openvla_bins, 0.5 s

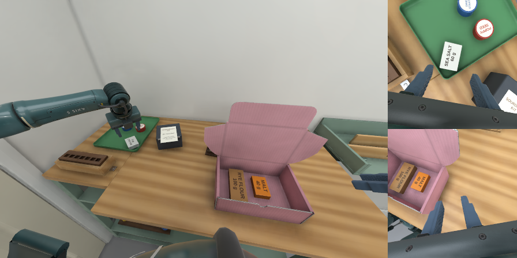R 420 129 322, -26 30 92, 91 -25 34, 33. L -287 8 584, -21 55 81, 81 -36 46, 69. Base. Camera 470, 0 -80 -60

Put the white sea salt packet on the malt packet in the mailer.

128 128 128 128 128 128 76 118 129 142 127 127 129 160 128 128 128
